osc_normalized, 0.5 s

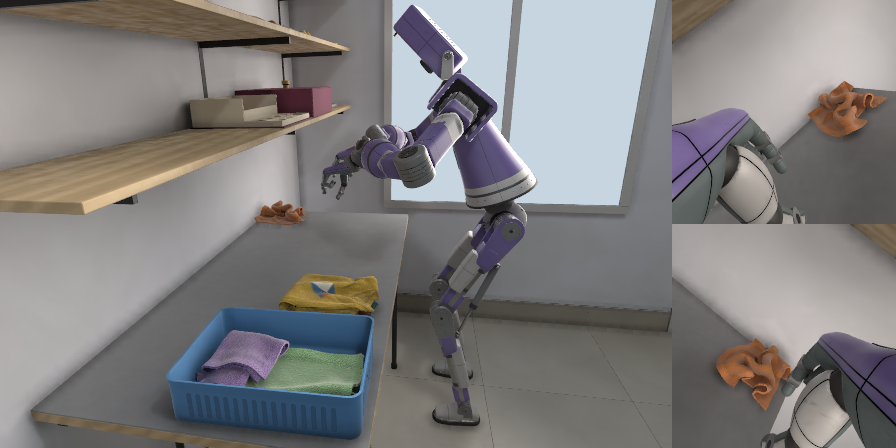R 505 -133 177, 24 4 -97, 95 17 24, 28, tips 15 17 124, 15 76 125, 6 44 74, -10 40 66. L 481 161 179, 25 -7 -97, -93 25 -26, 25, tips 15 -19 124, 15 -75 125, 7 -44 74, -10 -40 66. Base. Camera 132 1636 569, 21 -92 -32, -98 -21 -3

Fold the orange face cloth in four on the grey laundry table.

[0.000, 0.000, 0.000, 0.000, 0.000, 0.000, 0.42, 0.000, 0.000, 0.000, 0.000, 0.000, 0.000, 0.000, 0.000, 0.000, 0.000, 0.000, 0.000, 0.000, 0.000, 0.000, 0.000, 0.000, 0.000, 0.48, 0.000, 0.000, 0.000, 0.000, 0.000, 0.000, 0.000, 0.000, 0.000, 0.000, 0.000, 0.000, 0.016, -0.293, -0.003]
